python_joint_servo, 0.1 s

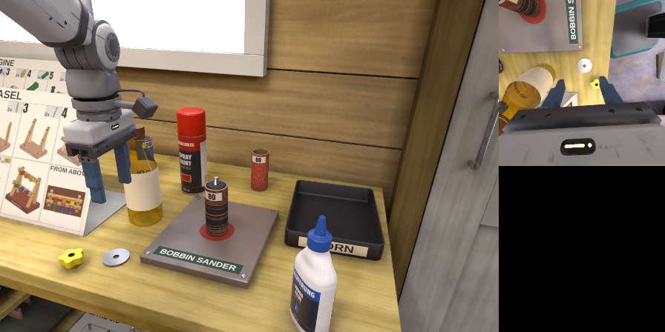R joints 1 9 113 0 58 -82, 495 -6 154, 0 -1 -100, -99 15 0, 62. Torso joints 492. Camera 25 -279 418, 91 8 -41, 9 -100 2
arm.servo_j([0.011, 0.163, 1.973, -0.007, 1.006, -1.424])
arm.gripper.move(0.062)
torso.move(0.492)

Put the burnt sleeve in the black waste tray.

arm.servo_j([0.087, 0.174, 1.860, -0.006, 1.108, -1.475])
